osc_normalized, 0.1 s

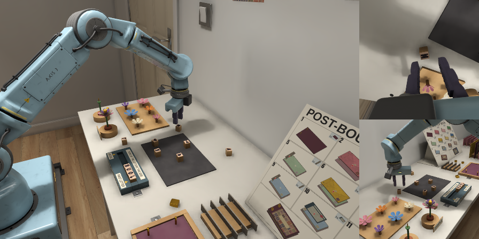R 653 159 58, 0 0 -100, -79 -62 0, 32. Camera 269 -642 549, 37 78 -49, 90 -43 -1

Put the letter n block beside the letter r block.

[0.000, 0.000, 0.000, 0.000, 0.000, 0.000, 0.11]
